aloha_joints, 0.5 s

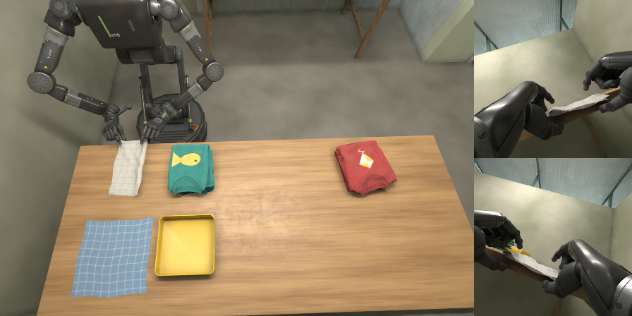R joints 60 32 -119 93 -69 -80 146, 497 -59 5, 82 43 -38, 42 0 91, 29, tips 15 17 124, 15 77 125, 6 44 74, -10 41 66, -22 39 60. L joints 28 33 -72 92 -93 -49 140, 498 45 5, 81 -45 -38, -42 1 -91, 28, tips 15 -17 124, 15 -77 126, 6 -43 75, -10 -40 66, -22 -39 60. Torso joints 271. Base. Camera 1102 468 1074, -42 1 -91, 5 100 -1
[0.481, 0.571, -1.257, 1.613, -1.626, -0.862, 2.450, 0.30, 0.015, -0.017, 0.124, 0.015, -0.077, 0.126, 0.006, -0.043, 0.075, -0.010, -0.040, 0.066, -0.022, -0.039, 0.060, 1.044, 0.554, -2.075, 1.628, -1.198, -1.390, 2.548, 0.30, 0.015, 0.017, 0.124, 0.015, 0.077, 0.125, 0.006, 0.044, 0.074, -0.010, 0.041, 0.066, -0.022, 0.039, 0.060, 0.271, 0.000, 0.000, 0.000]

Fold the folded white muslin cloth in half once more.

[0.483, 0.571, -1.252, 1.619, -1.616, -0.855, 2.440, 0.28, 0.015, -0.017, 0.124, 0.015, -0.077, 0.126, 0.006, -0.043, 0.075, -0.010, -0.040, 0.066, -0.022, -0.039, 0.060, 1.049, 0.558, -2.072, 1.633, -1.193, -1.384, 2.544, 0.28, 0.015, 0.019, 0.124, 0.015, 0.075, 0.125, 0.006, 0.044, 0.074, -0.010, 0.041, 0.066, -0.021, 0.039, 0.060, 0.271, 0.000, 0.000, 0.000]
